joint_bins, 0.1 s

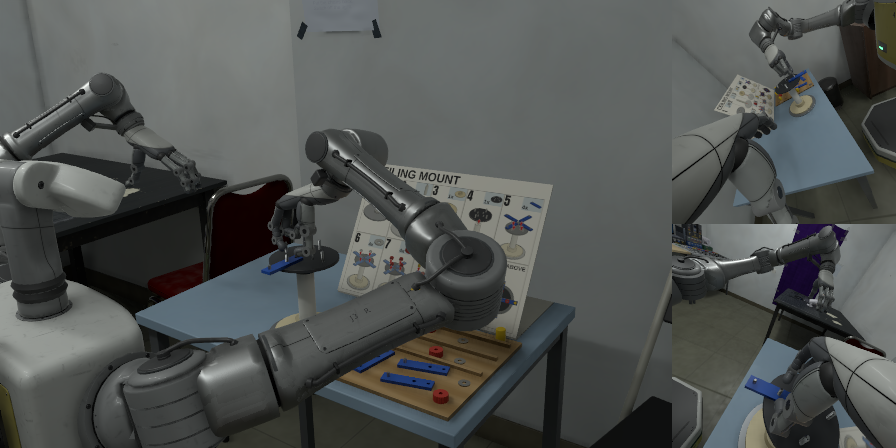R joints 92 48 -51 106 125 -71 -5, 509 27 186, -23 8 -97, -1 100 8, 13, tips 16 30 122, 18 71 124, 7 47 80, -11 44 71. L joints 81 99 -47 95 137 -91 -39, 509 450 234, 0 0 -100, -36 93 0, 104, tips 6 35 118, 25 -136 118, 7 -137 118, -12 -138 114. Torso joints 474. Base. Camera -252 -830 611, 68 66 -31, 68 -73 -5

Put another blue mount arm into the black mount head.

126 138 128 130 131 126 122 30 128 128 128 128 128 128 128 128 128 128 128 128 128 128 128 128 128 128 128 255 128 128 128 128 128 128 128 128 128 128 128 128 128 128 128 128
